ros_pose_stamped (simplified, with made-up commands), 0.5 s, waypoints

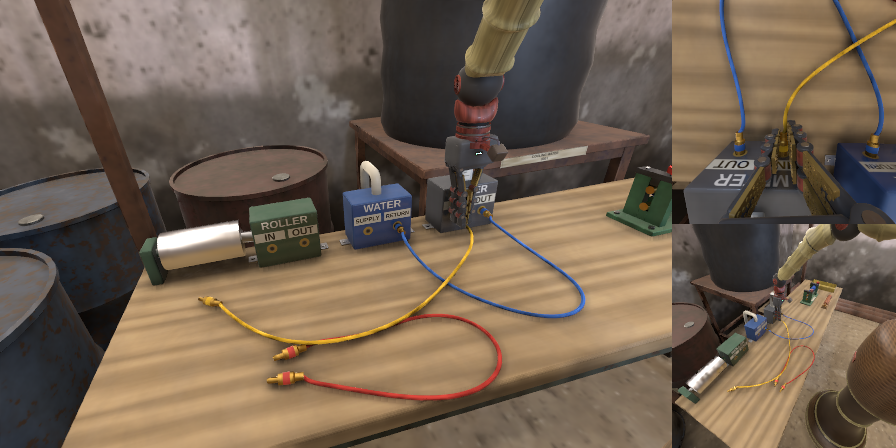R 735 -174 899, -1 0 -100, -7 100 0, 11. Base. Camera 132 233 1260, 87 -17 -47, -23 -97 -7
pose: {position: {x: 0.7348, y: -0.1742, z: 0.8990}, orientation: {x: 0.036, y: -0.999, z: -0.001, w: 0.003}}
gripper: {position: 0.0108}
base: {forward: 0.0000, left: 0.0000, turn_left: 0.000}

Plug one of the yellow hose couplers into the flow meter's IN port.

pose: {position: {x: 0.7343, y: -0.1742, z: 0.8988}, orientation: {x: 0.036, y: -0.999, z: -0.001, w: 0.003}}
gripper: {position: 0.0310}
base: {forward: -0.0003, left: 0.0000, turn_left: 0.000}
